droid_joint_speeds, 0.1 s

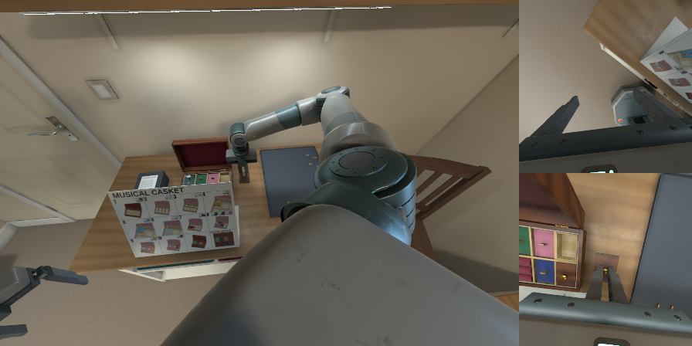R joints 59 65 -86 109 -111 72 -88, 494 -407 81, -1 0 -100, -71 -71 0, 12. L joints 114 -23 147 115 85 40 103, 530 288 189, 0 0 -100, 0 -100 0, 128. Torso joints 851. Base. Head -50 52. Camera 105 -61 769, 39 -47 -79, -77 -64 0

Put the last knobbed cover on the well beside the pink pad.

[0.14, -0.55, 0.04, -0.62, 0.09, 0.17, -0.19, 1.00, 0.00, 0.00, 0.00, 0.00, 0.00, 0.00, 0.00, 0.00, 0.000, 0.000, 0.000, 0.00, 0.00, 0.00]
